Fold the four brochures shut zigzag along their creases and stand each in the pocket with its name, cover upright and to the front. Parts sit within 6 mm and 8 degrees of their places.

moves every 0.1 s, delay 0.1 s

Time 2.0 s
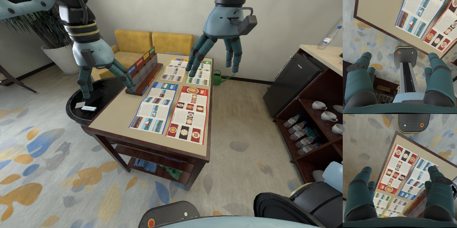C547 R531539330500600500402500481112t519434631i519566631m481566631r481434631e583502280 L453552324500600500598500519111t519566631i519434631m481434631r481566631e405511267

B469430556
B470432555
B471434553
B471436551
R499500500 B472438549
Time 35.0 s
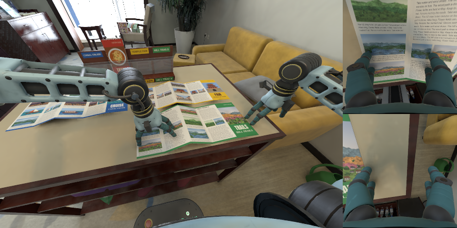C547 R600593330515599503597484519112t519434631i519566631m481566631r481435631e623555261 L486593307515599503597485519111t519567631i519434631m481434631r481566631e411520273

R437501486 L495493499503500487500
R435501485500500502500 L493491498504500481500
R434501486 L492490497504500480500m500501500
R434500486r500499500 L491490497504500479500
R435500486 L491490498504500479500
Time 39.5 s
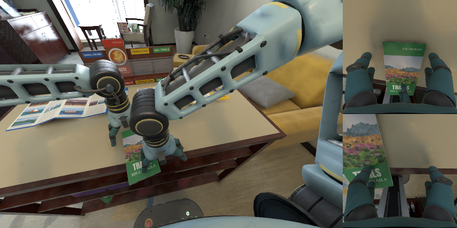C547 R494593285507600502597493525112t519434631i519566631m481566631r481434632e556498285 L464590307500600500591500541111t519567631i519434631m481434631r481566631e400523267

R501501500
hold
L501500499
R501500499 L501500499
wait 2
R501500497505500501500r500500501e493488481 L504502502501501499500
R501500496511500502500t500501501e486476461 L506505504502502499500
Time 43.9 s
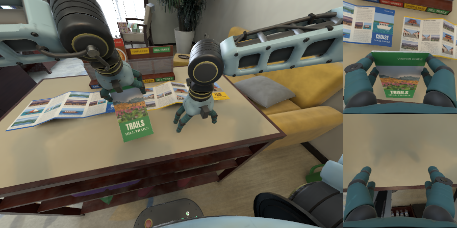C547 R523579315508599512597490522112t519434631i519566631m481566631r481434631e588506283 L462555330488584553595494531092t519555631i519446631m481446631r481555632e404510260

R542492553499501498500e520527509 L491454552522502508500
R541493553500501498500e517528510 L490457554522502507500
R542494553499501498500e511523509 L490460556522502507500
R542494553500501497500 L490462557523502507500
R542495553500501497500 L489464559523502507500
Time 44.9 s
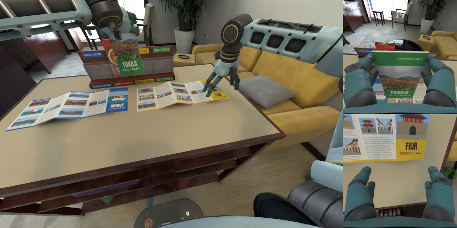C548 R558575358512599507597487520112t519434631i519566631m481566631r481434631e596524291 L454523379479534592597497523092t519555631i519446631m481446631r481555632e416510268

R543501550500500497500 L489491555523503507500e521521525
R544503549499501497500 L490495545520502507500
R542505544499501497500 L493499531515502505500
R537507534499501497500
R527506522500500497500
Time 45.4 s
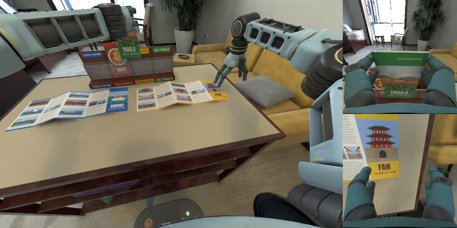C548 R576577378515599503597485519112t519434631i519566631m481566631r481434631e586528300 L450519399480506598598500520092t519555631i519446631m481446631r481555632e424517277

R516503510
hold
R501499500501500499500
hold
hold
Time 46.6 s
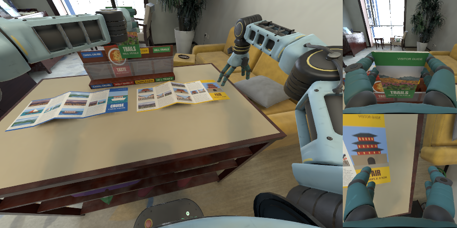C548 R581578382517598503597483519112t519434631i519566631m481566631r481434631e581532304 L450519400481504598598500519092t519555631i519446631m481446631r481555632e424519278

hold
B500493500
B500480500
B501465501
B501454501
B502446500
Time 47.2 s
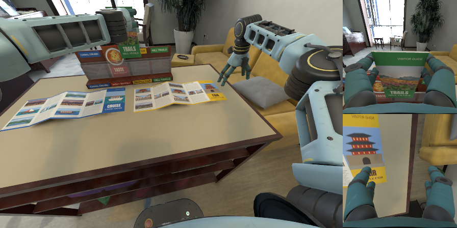C547 R582577382518598504596482519112t519434631i519566631m481566631r481434631e582532304 L450519400481503598598500519092t519555631i519446631m481446631r481555632e426519278

B501443500
B501444501
B501449501
B501458500
B501471500
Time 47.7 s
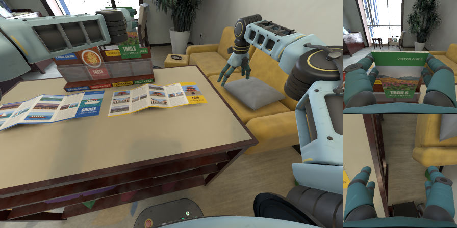C548 R581578382517599503597483519112t519434631i519566631m481566631r481434631e580532304 L450519399481503598598500519092t519555631i519446631m481446631r481555632e423519278

B501486500
hold
hold
hold
hold
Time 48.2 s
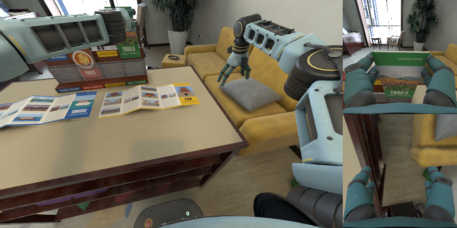C548 R581578382517598503596482519112t519434631i519566631m481566631r481434631e581532304 L450519399481504598598500519092t519555631i519446631m481446631r481555632e424519277

hold
hold
hold
L496499504
L495498510
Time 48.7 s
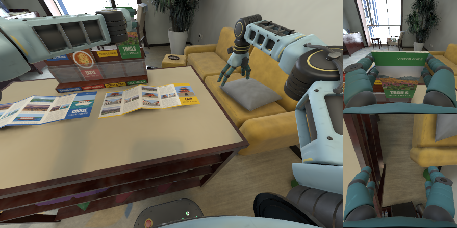C548 R581578382517598503597483519112t519434631i519566631m481566631r481434631e581532304 L450519400481504598598500519092t519555631i519446631m481446631r481555632e424519278

L493499518
L492500522
L491505522500500499500
L493509519500499499500
L494518515499499499500
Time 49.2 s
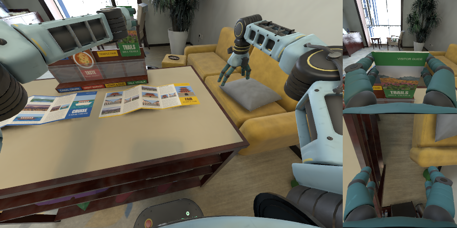C548 R581578382517598503597483519112t519434631i519566631m481566631r481434631e581532304 L448519407481504598598500519092t519555631i519446631m481446631r481555632e430523282

L496528510498500499500
L497539507497500499500
L497546505497500499500
L498550504496500500500
L498550504496500499500
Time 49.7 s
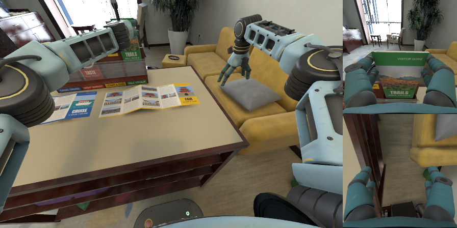C548 R581578382517598503597483519112t519434631i519566631m481566631r481434631e581532304 L446531412480507598598499520092t519555631i519446631m481446631r481555632e433531285

L498543502
L498533501
L499520499499500500500
hold
hold
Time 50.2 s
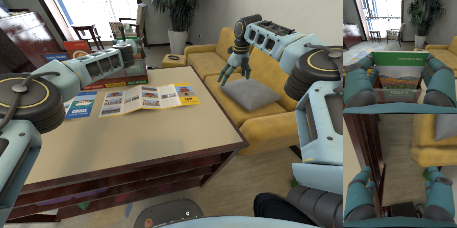C548 R581578382517598503597483519112t519434631i519566631m481566631r481434631e581532304 L446548414480511597598499520092t519555631i519446631m481446631r481555632e433538287

hold
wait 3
L498499497
hold
L497499497
L498499497
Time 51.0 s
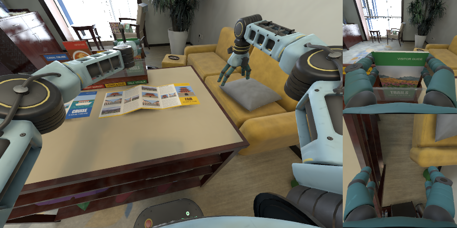C548 R581578382517598503597483519112t519434631i519566631m481566631r481434631e581532304 L446549414480511597598499520092t519555631i519446631m481446631r481555632e433538287

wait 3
Lt500493501i500510501m500511501r500489501
Lt500499500i500499500m500499500r500499500
Lt500502500i500498500m500498500r500502500
Lt500504500i500496500m500496500r500504500
Lt500507500i500495500m500495500r500507500
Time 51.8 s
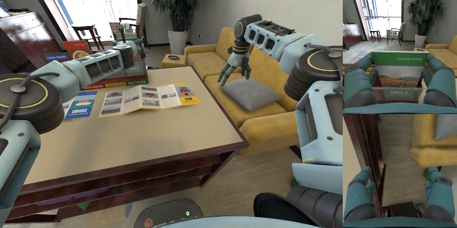C548 R581578382517598503597483519112t519434631i519566631m481566631r481434631e581532304 L446549414480511597598499520096t519556631i519443631m481443631r481556631e432538287

Lt500506500i500495500m500495500r500506500
Lt500503500i500497500m500497500r500503500
hold
L501499492
L503498480
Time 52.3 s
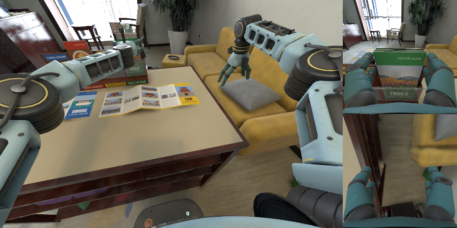C548 R581578382517598503597483519112t519434631i519566631m481566631r481434631e581532304 L446549414480511597598499520108t519563631i519438631m481438631r481562631e432538287

L505497469497500499500e475475488
L505497463490501497500
L506498460483501495500
L508500458479502494500
L509502457477502493500
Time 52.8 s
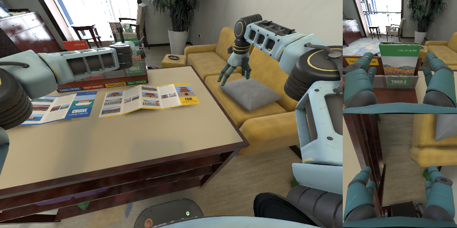C548 R581578382517598503597483519112t519434631i519566631m481566631r481434631e581532304 L448548405481517597598499519108t519562631i519438631m481438631r481562631e423528282

L510504457476502493500
L511506458475502493500
L512508459475503493500
L511509460475503492500
L511510461475503492500
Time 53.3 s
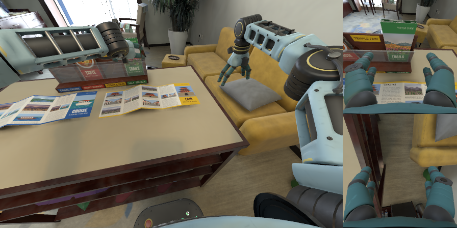C548 R581578382517598503597483519112t519434631i519566631m481566631r481434631e581532304 L452551387487550585598496518108t519562631i519438631m481438631r481562631e416520276

L511512463475502492500
L510514465475502493500
L510516468475502493500
L509518470475502493500
L509520472476502492500
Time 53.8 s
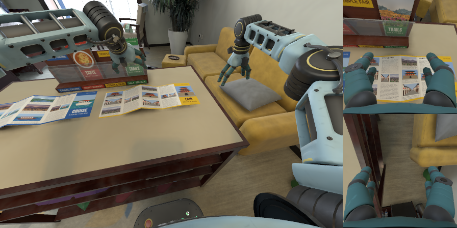C548 R581578382517598503597483519112t519434631i519566631m481566631r481434631e581532304 L457557372495577564598492517108t519562631i519438631m481438631r481562631e414520274

L508522475476502492500
L507524478476502492500
L506525481476503493500
L505527484476503493500
L504528488476502493500
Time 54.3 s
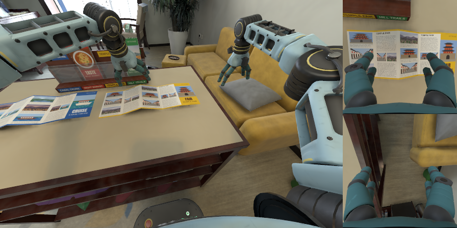C548 R581578382517598503597483519112t519434631i519566631m481566631r481434631e581532304 L460566361506594534598488518108t519562631i519438631m481438631r481562631e416524278

L502528491478502493500
L501525494481502494500
L500518496487501496500
hold
hold
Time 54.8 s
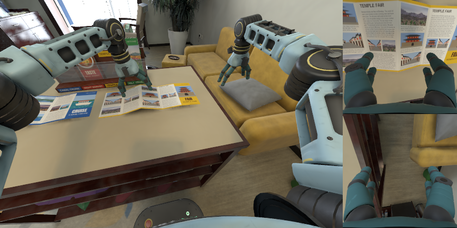C548 R581578382517598503597483519112t519434631i519566631m481566631r481434631e581532304 L462577357515599505597484519108t519562631i519438631m481438631r481562631e424532284

hold
hold
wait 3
L499500499
L499500500
hold
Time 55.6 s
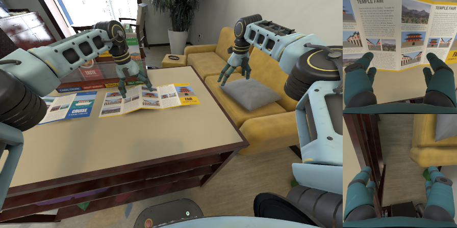C548 R581578382517598503597483519112t519434631i519566631m481566631r481434631e581532304 L462578358515599503597484519108t519562631i519438631m481438631r481562631e425533284

hold
hold
B500501500
B500510500
B500525500
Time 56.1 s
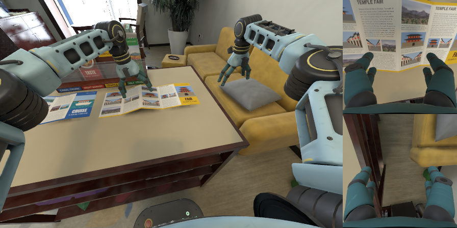C548 R581578382517599503597483519112t519434631i519566631m481566631r481434631e581532304 L461578358515599503597485519108t519562631i519438631m481438631r481562631e426533285

B500540501
L494500497500500499500 B501550502
B501552502
B501546501
B500531500
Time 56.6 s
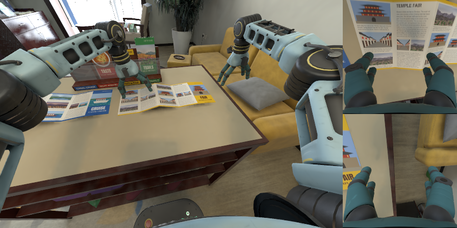C548 R581577382518598503596482519112t519434631i519566631m481566631r481434631e584532305 L462578358516599503597484519108t519562631i519438631m481438631r481562631e429533285

B500514500
hold
hold
hold
hold
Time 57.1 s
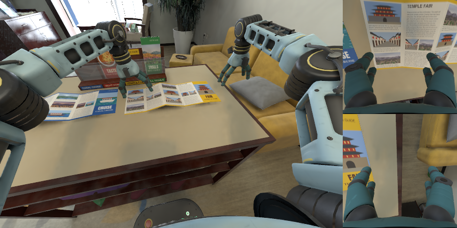C548 R581578382517599503597483519112t519434631i519566631m481566631r481434631e580532304 L462578358515599503597485519108t519562631i519438631m481438631r481562631e425533285

hold
hold
hold
R500522496 L499521499t500504500i500496500m500496500r500504500
R500541495500501500500 L499540499500501500500
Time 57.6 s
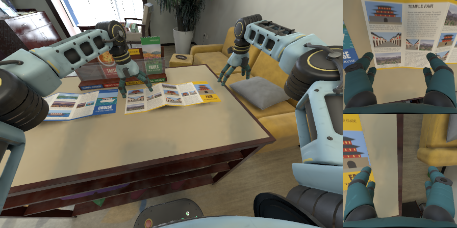C548 R581578382517598503597483519112t519434631i519566631m481566631r481434631e581532304 L462578358515599503597484519108t519562631i519438631m481438631r481562631e426533285

R500547495 L498546499
R500536497 L499536499
R500519497 L499520498
hold
hold
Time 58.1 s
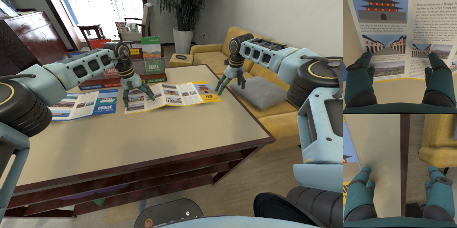C548 R581592381517598503597483519112t519434631i519566631m481566631r481434631e586537303 L461593358515599503597484518111t519566631i519434631m481434631r481566631e423539285

hold
Rr500499500
hold
R494500498500500500500
R484501496500500501500
R469501493500500502500t499501501 Lm500501501
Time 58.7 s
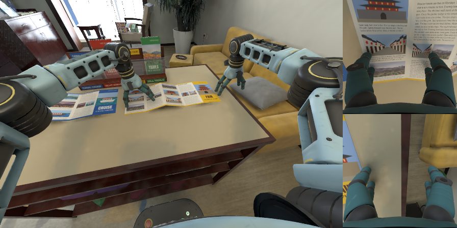C548 R581593381516599503597483519112t519434631i519566631m481566631r481434631e586537303 L461593358515599503597485518111t519566631i519434631m481434631r481566631e423539286

R454501490500500502500e491494502
R443501488500500503500e487493504 L498498498501500496500
R437501487e483493505 L496495498502500490500
R435501486499500502500r500499499e480496506 L494492498503500484500
R434501486t500499499e476497507 L493490498504500480500
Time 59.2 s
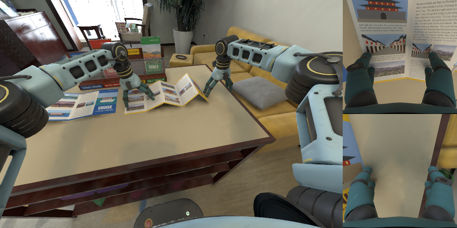C548 R561593377513599503597487518112t518435632i519566631m481566631r481434631e583535304 L461592358520598504596479518111t519566631i519434631m481434631r481566631e421540285

R434501486e471498509 L492490498504500479500i500501501
R434500486t501499499e469499508 L491490497504500478500
R434500486e466499507 L491491497504500478500
R435500486t501499500e462499507 L490491497504500478500i500500499m500501500
R435500486 L490492497504499478500
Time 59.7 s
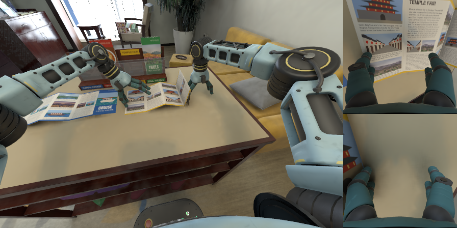C547 R535593372512599502597488519112t519434631i519566631m481566631r481434631e572533307 L459587357547588509586452516111t519566631i519434632m481434631r481566631e409543281

R436500486 L489493497504499478500
R436500486 L489493497504500478500i500499500
R436500486 L489494497505500478500
R436500486 L489495497505500478500
R436500486e443510494 L489495497504500478500m500499500
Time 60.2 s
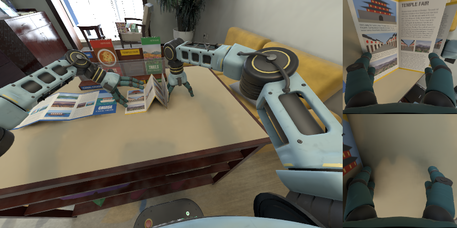C547 R508593367512599502597487519112t519433631i519566631m481566631r481434631e555534309 L455583357570570513569428513111t519566631i519434631m481435631r481566631e400550275

R443496486500500504500t499500500e454506493 L490496497504500480500
R455489486499500511500 L491497497503500483500
R468482485497500517500t499501500 L494499498503500487500
R478478485496500520500t500501500 Lm500498499
R481479484497501519500 L499497499
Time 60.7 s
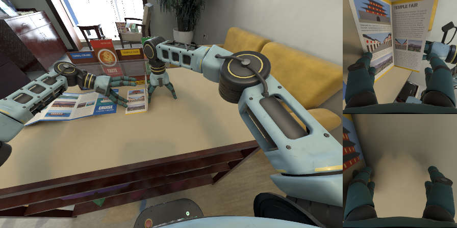C547 R488590361501600500598499519112t518434631i519566631m481566631r481434631e542536308 L451582356585550517549414509111t519566631i519435632m481436632r481566631e395557271

R479483482498504516500 L498491498i500497499m500497498
R475489480498507510500 L490482498499500503500
R474495477499510503500 L479473498498500510500i500499500m500499500
R478505479500511496500 L475474496497499515500i500501500
R486518484501511488500 L479484491496498517500i500501500m500501501
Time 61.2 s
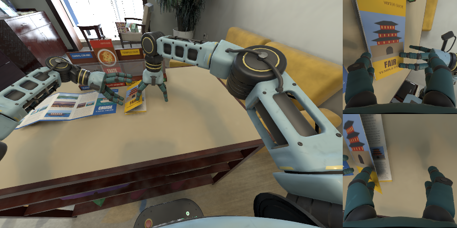C548 R477585354485599498598515510112t518434631i519566631m481566631r481434631e547533308 L447576356583554516553416510111t519566631i519433631m481433630r481566631e394555270

R494525491501508484500e464507492 L486495487495497517500
R499523496501505483500 L491502484495497516500
R501515495501502486500 L494504482495497516500
R504507490501500492500 L496505481495497516500
R508502479501498496500 L499505479495496516500
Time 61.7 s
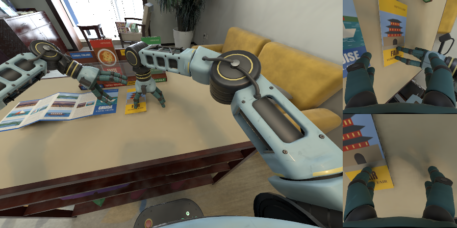C548 R475593351505600500600495501112t518434631i519566631m481566631r481434631e535534305 L441575350567572515570431518111t519566631i519434631m481434631r481566631e392548268

R512500463500496499500r500500501 L502506478495496516500e494485490
R515500450500495500500r500501501 L505506476495496516500
R517500443499494500500 L507507474495497516500
R518500441499494500500e533479498 L510508471494497516500
R518500441499494500500r500502501 L513509469494497516500
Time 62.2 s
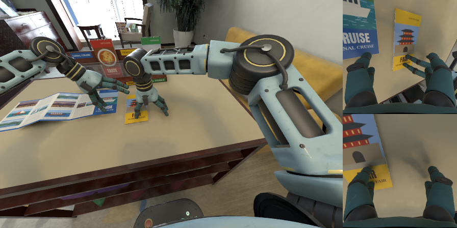C547 R480593334507600501600493507112t518434631i519566631m481566631r481433631e545528306 L441578341548587513583450526111t519566631i519434631m481434631r481566631e389542263

R518500440499494499500 L517510467494496516500
R517499440499494499500r500503501 L521511465495497516500
R517499440499494499500e515479489 L524511463495497515500
R517500440499494499500e507465478 L527512461495497515500
R517500440499494500500e500453467 L529512459495496515500
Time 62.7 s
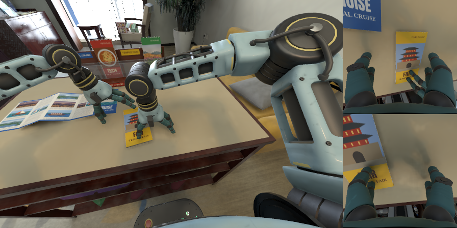C547 R486593310506600502599493515112t518434631i519566631m481566631r481434631e556520304 L448583327527596508590472534111t519566631i519434631m481434631r481566631e388538261

R517500440499495500500e496450460 L531513457495496516500
R517500444499495499500r500501500e494455459 L532513458495497516500
R515500450499496499500e493464462 L533513459495497515500
R512500461499496499500e495475471 L527511466495497512500
R507500474e496485482 L519507476
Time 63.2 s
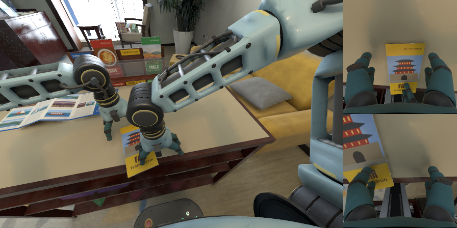C547 R492593288507600502597493522112t518434631i519566631m481566631r481435631e555501289 L460588311505600502592494539111t519566631i519434631m481434631r481566631e393532265

R504500486e498493491 L510504487498499504500
hold
Rr500499500
hold
L501499499
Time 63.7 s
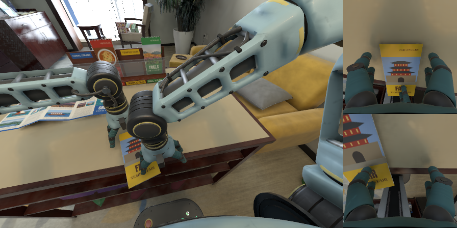C547 R494593283507600502597493524112t518434631i519566631m481566631r481434631e555497284 L463590306500600500591500541111t519566631i519434631m481434631r481566631e397530268

hold
R500500499
hold
Rt500499500
hold
L501500499
L502500499
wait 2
Rt500501500
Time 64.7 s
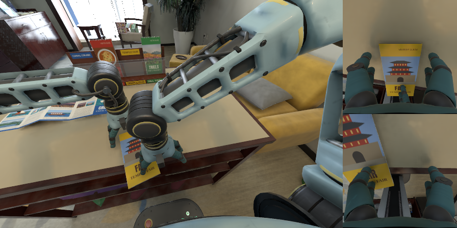C547 R494593283507600502597493524112t518433631i519566631m481566631r481434631e555497284 L464590306500600500591500541111t519566631i519434631m481434631r481566631e397530268

Rr500499499
hold
R501500499501500500500
R501500497506500501500e493487479 L500503500501500499500
R501500496511500502500e486476459 L500506500501500498500
R501500495513500503500e482473447 L500507500502499498500
R501500496512500502500e483478450 L500506499502499498500
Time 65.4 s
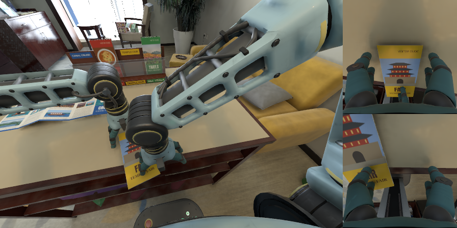C547 R494593282505599509597493524112t518434631i519566631m481566631r481433630e553494278 L464591306501600501591499541111t519566631i519434631m481434631r481566631e397531268

R501500498508500502500e488487465 L501505500502499498500
R501500499505500501500r500501501
R501500500
L501500500
hold
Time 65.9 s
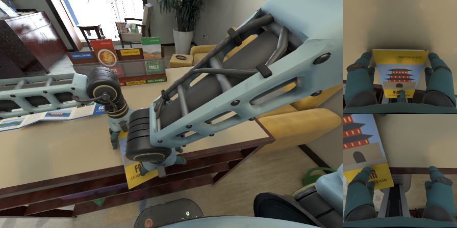C547 R494593282503598518597492523112t518434631i519566631m481566631r481433631e548488264 L464593307503600503591496542111t519566631i519434631m481434631r481566631e396532268

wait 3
R502501500
Rr500502501
hold
R502501500
hold
hold
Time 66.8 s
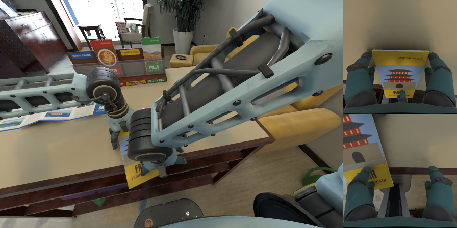C547 R494594283503598518597493523112t518434631i519566631m481566631r481433631e549488265 L464593307503600503591496542111t519566631i519434631m481434631r481566631e396532268

Lt500498500i500503500m500503500r500497500
Rr500503501 Lt500488500i500512500m500512500r500488500
Lt500488500i500512500
Rt500501501 L500500500t500488500i500512500m500511500r500490500
Rr500503501 Lt500492500m500510499r500490499
Lt500497501i500505501m500505501r500496501
